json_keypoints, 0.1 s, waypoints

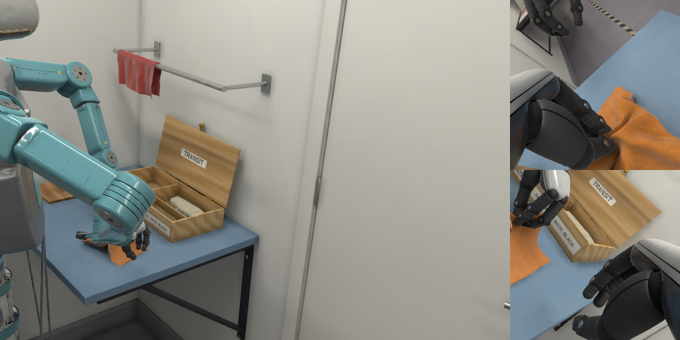R 371 -110 903, 25 23 -94, 71 62 34, 21, tips 15 28 124, 21 65 125, 4 65 125. L 374 91 860, 0 0 -100, -25 97 0, 0, tips 17 -35 124, 22 -49 125, 5 -48 125. Base. Camera -52 -1382 1675, 49 80 -36, 87 -49 9
{"right": {"points": [341.0, -137.4, 1015.8, 356.7, -123.0, 895.9, 386.2, -97.5, 910.0], "thumb": [15.1, 28.4, 124.0], "index": [20.9, 64.7, 125.4], "middle": [4.1, 65.0, 124.8]}, "left": {"points": [374.4, 90.8, 980.3, 372.0, 100.3, 860.3, 376.9, 81.0, 860.3], "thumb": [17.1, -35.4, 124.0], "index": [21.6, -49.5, 125.4], "middle": [5.4, -48.0, 125.0]}, "base": [0.0, 0.0, 0.000]}

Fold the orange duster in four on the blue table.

{"right": {"points": [339.9, -137.4, 1015.2, 356.0, -122.4, 895.4, 385.7, -97.0, 909.8], "thumb": [14.8, 28.0, 124.3], "index": [21.0, 64.6, 125.4]}, "left": {"points": [374.8, 90.9, 997.0, 372.6, 100.3, 876.9, 377.8, 81.0, 877.0], "thumb": [20.7, -73.0, 104.8], "index": [17.4, -23.1, 110.5], "middle": [5.0, -36.5, 118.2]}, "base": [0.0, 0.0, -0.001]}
